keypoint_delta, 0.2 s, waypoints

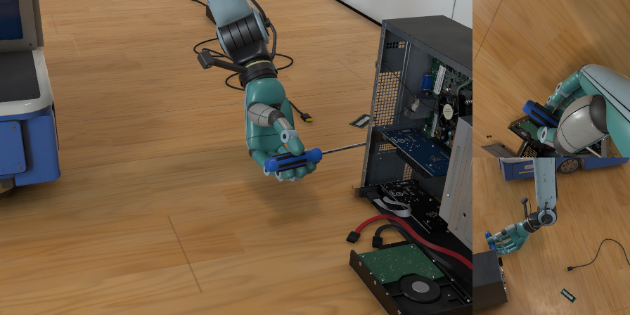R 100 482 898, 46 3 -89, -9 100 -1, 18, tips 18 38 148, 26 75 149, 4 73 149, -15 72 144, -33 70 130. Camera 573, 1 47 88, 100 -3 0

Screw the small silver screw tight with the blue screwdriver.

R500500500499515500501486500t500516495i500491497m501495498r501498500l500500500
